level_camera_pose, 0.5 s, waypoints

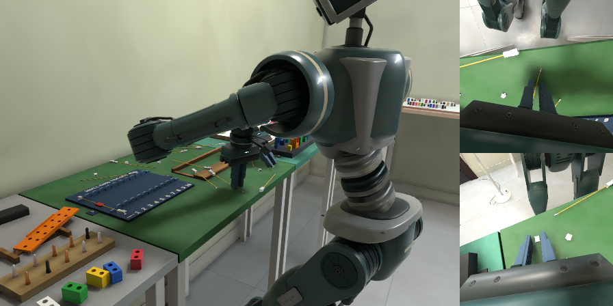R 159 430 1260, 55 69 -47, -65 0 -76, 18. L 38 425 1047, -5 100 7, -76 1 -65, 12. Base. Camera 446, 1 30 95, 100 -4 0
R540608565555569453435500424018 L509606512495600507424501435012 B500500500

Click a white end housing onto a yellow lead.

R540608565555569453435500424000 L510609511495600506424501435000
